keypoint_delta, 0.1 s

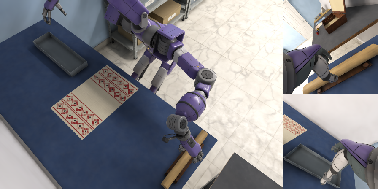R -518 825 1105, 0 100 0, -68 0 -73, 96, tips 15 -12 123, 21 106 124, 4 106 125, -13 107 122. L 220 1023 324, 0 100 0, -76 0 65, 60, tips 15 -9 124, 21 -84 126, 4 -85 125, -12 -85 122. Base. Camera 1107, 0 83 55, 100 0 0

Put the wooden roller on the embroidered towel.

R500500500 L500509500497500503503500497t500500500i500500500m500500500r500501500
